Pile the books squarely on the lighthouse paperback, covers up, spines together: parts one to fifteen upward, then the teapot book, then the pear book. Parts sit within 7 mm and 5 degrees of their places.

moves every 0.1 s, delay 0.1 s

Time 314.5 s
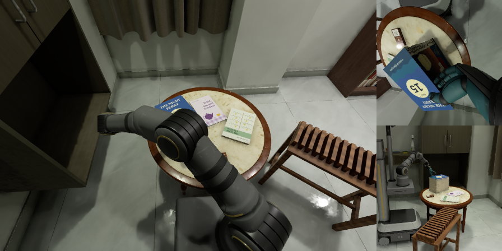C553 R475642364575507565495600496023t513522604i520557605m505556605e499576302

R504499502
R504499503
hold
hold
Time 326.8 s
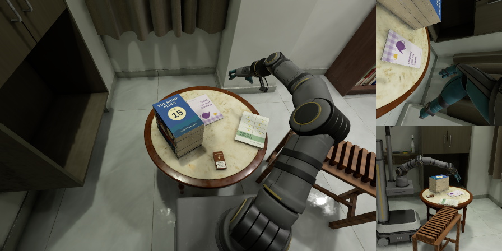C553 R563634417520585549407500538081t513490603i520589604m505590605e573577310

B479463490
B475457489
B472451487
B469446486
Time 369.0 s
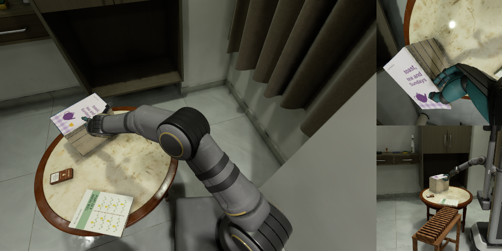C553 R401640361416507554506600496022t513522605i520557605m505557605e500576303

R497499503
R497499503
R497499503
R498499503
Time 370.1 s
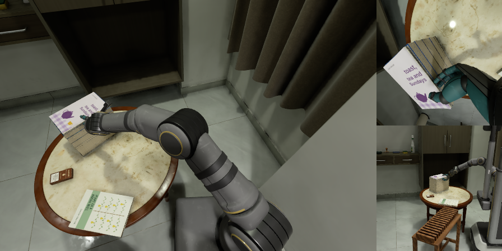C553 R399640362416507554506600496022t513522605i520557605m505557605e499578304

R512491493t500489500i500511500m500511500
R514475492t500485500i500515500m500515500
R512461492501499499500t500482500i500517500m500517500
R508462492504496493500t500482500i500518500m500518500e516482496
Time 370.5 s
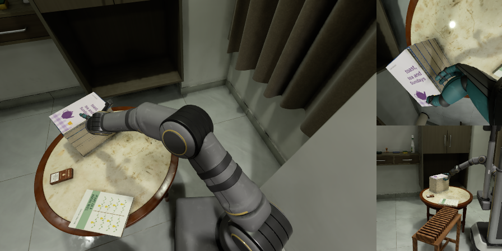C553 R402636360416507554506600496047t513510605i520569605m505569605e501574303

R505476489508491487500t500482498i500517499m500518500e510489497
R503500486511487481500e501498498
R503518485513484479500e495503499
R503530484513484477500
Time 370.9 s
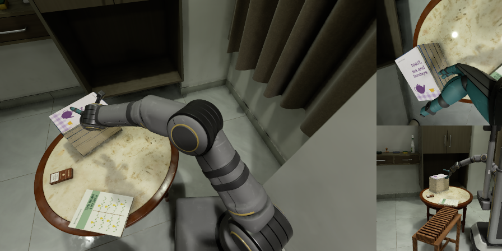C553 R404629356413516546521598507081t513491604i521589604m505589606e506569302

R504534484514483477500
R505533485514483478500
R506532485514483478500
R507530486514483478500
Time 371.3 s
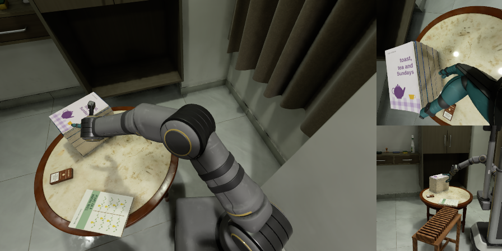C553 R405641350411533532542586529081t513490603i520589604m505590606e502571301

R507529487515483478500
R507528487515482479500
R507527487515482479500
R507526488515482479500
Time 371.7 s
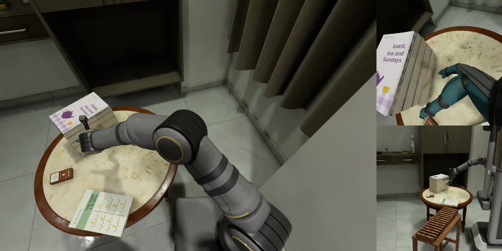C553 R407653344417553520554563555081t513490603i520589604m505590606e498574299

R506524488515482480500
R506522489515482480500
R506521488515482480500
R506520489516482480500
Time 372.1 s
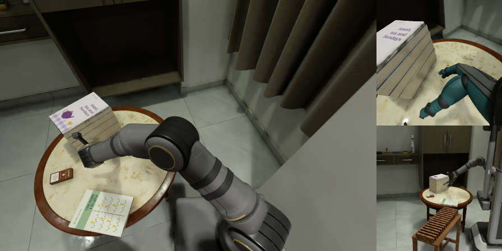C553 R410662340429569514552539576081t513490603i520589604m505590606e494577296

R505518489516482481500
R505517490516482481500
R504516490515482482500
R503513491513485485500
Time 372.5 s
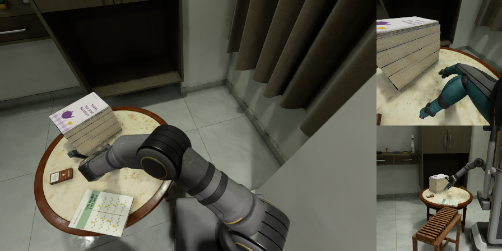C553 R411668337441579514542515590081t513490603i520589604m505590606e491579294

R503510493510489489500
R502505497506494494500
hold
hold
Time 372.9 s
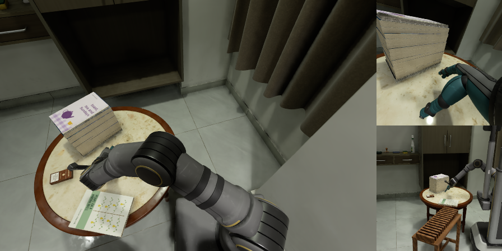C553 R412671335449585516531500595081t513490603i520589604m505590606e488581291

hold
B498501505
B493504519
B486508537
B480511552
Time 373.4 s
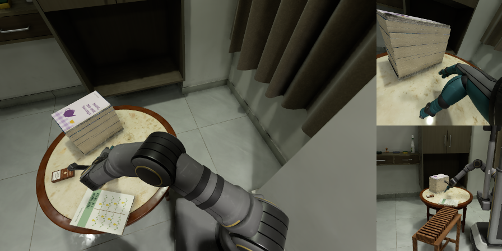C553 R412671335449585516531500595081t513490603i520589604m505590606e486581289

B478512558
B479511556
R501499500 B483509545
B490506527
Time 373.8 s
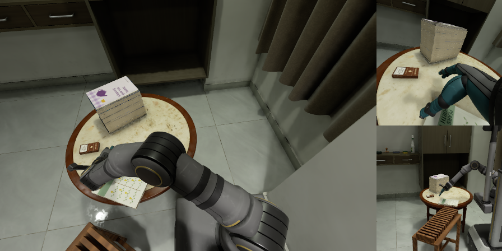C553 R413671335450585517531500595081t513490603i520589604m505590606e487581290

hold
hold
hold
hold
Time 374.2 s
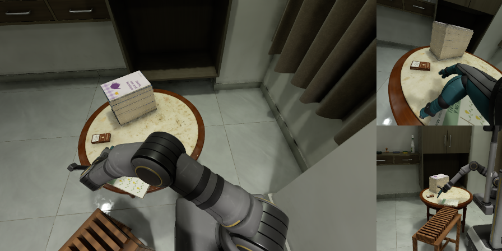C553 R412671335449585517531500595081t513490603i520589604m505590606e488581291

hold
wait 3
R499508501500501500500
R497518501
R496529502500502500500
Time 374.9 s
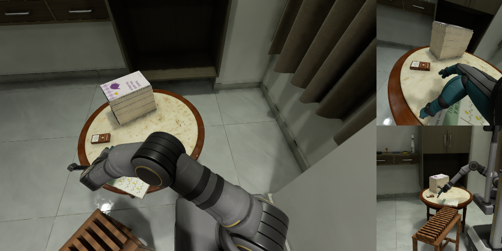C553 R412673335450585517532500595081t513490603i520589604m505590606e487583291

R497533501
R501531500
R505525498500500499500
R513515492499497496500
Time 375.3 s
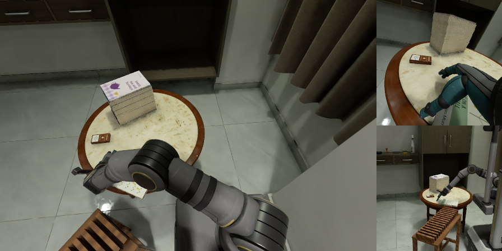C553 R411682335450585518533500594081t513490603i520589604m505590606e484590291

R521506487497493492500
R527501482496490488500
R531499480496488485500
R532499479496487483500
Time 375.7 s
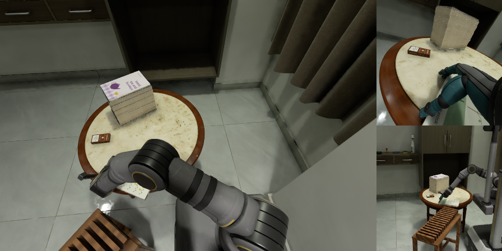C553 R417686331456589513527500596081t514490603i520589604m506590605e485587291

R533499480497486482500
R534500482497486482500t499500500
R534500483498486482500
R535500484499487482500
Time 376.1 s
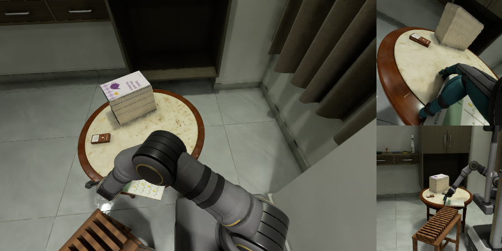C553 R430686323475597503509499600081t514490603i520589604m505590605e490578292

R535500485499487482500t498500500
R531500488500489484500
R525500491500491487500
R516500495500494492500
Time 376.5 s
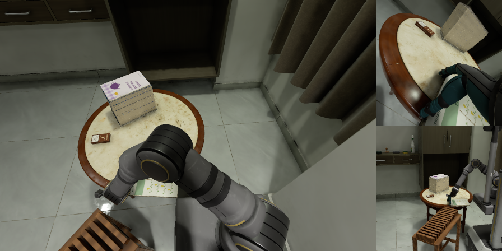C553 R442687318495600500494500600081t513489603i520589604m505590605e492574291

hold
hold
hold
hold
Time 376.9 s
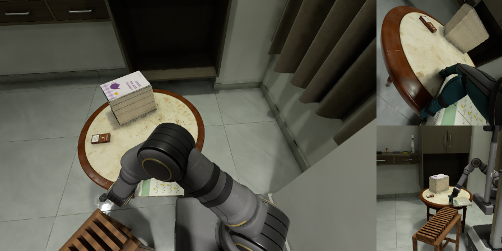C553 R445687317500600500491500600081t512489603i520589604m505590605e493574291

R500499500t501500500
hold
R499499499
hold
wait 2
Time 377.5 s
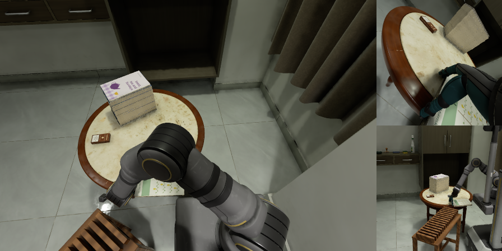C553 R444687317500600500491500600081t513489603i520589604m505590605e493574291

R495493500t499508502i500497501m500497500
R490485500t499513501i500492501m500491500
R489469501500501501500t500516501i500488501m500488500
R492458502500504503500i500489500m500489500
R497461503500511508500t500511500i500490500m500489500
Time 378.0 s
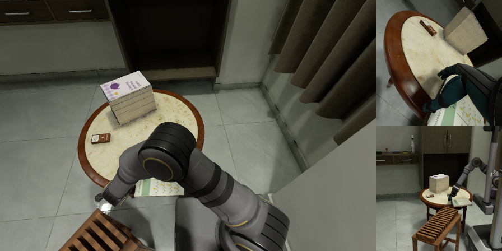C553 R442681317500600500491500600063t513504605i520578606m505580605e495570290

R499472505500518513500t500512500i500490500m500488500
R499486506500523516500t500506500i500489500m500488500
R500493507500526518500t500504500i500491500m500493500
R500497507500526518500t500503500m500494500
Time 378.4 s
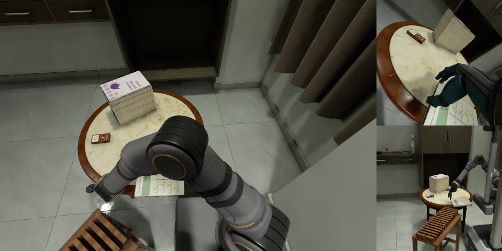C553 R440672319488599501508500600041t513514605i520567606m505568606e498566289

R501498508500526518500t500504499i499498499m500498499e497500494
R502498508501525518500t501513497i499494498m500493498e497500494
R502497508501525519500t500501500i500499500m500499500
R503497508501525519500t500505500i500497500m500496500
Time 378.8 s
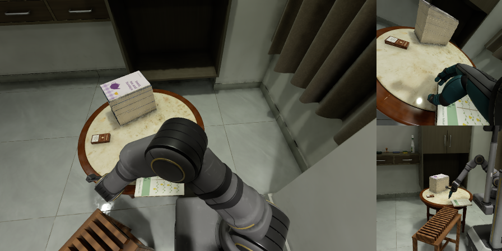C553 R440671321468594508537505593030t513519604i520561605m505562605e498566287

R503497509501526519500t499495501i500502501m500502501
R503497509501526519500
R504497508501525519500
R505496508501525520500
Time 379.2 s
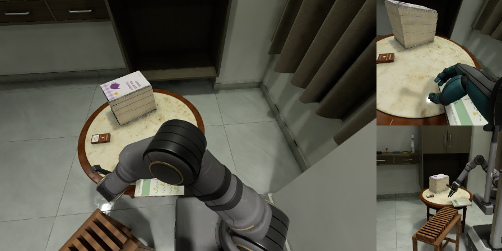C553 R440669324452585522561515578029t513519604i520560605m505561605e497566287

R506496508502525520500
R506496509502525520500
R506497508502525520500
R507497508502524520500
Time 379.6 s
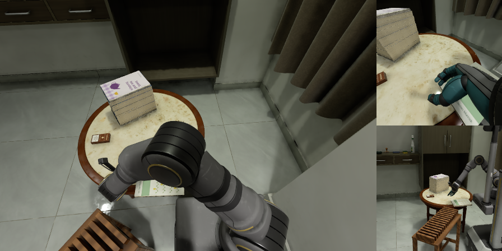C553 R441668328442570541577532555031t512518604i520561605m505562605e496566286

R507496507502524520500
R508496507502524520500
R508496507502524520500
R509497507502524520500
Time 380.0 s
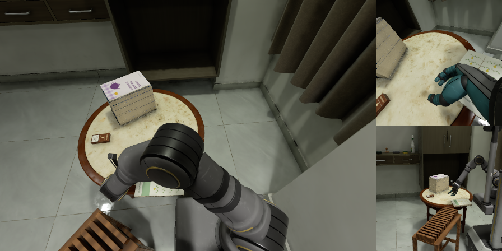C553 R444666331441555559580550533032t512517604i520561605m505562605e496566285

R510497506502524521500
R510498506502524521500
R510498505503524521500
R510498505503524521500
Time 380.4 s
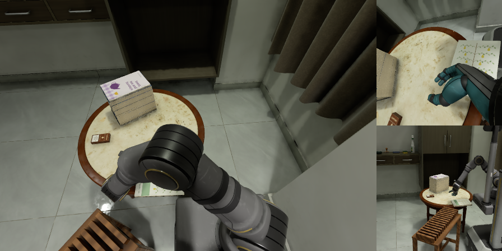C553 R447665334449540576572568513032t512517604i520561605m505562605e495567285

R510498504503524521500
R511498504503523521500e497500495
R511499503503523521500e497500494
R511500503503523522500
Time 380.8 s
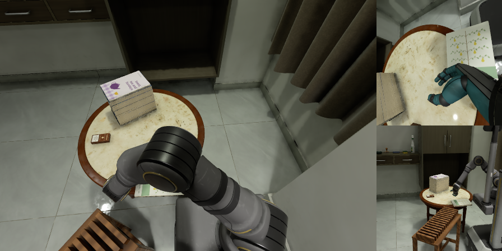C553 R450664335462527588557582499032t512517604i520561605m505562605e495567284

R511500503503523522500
R510500502503523522500
R510500501503523522500
R510501501503523522500
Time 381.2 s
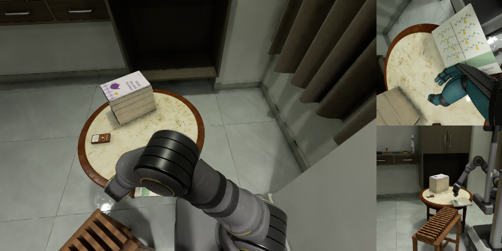C553 R455664336482517597533594490032t512517604i520561605m505562605e494567282

R510501501503521521500
R508501501503518518500
R506500500502513513500
R504500500501508508500
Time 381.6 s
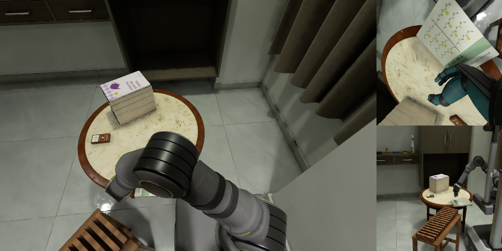C553 R459664337505511599504599489032t512517604i520561605m505562605e493567282

hold
hold
hold
hold
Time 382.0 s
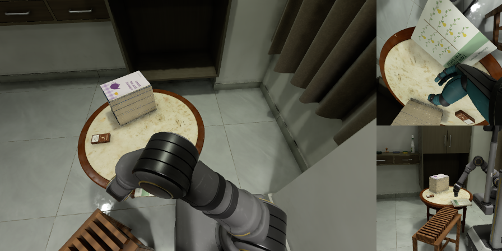C553 R459664337510511599499599489032t512517604i520561605m505562605e494567282

hold
B497498502
B487493506
B474486513
B461479519
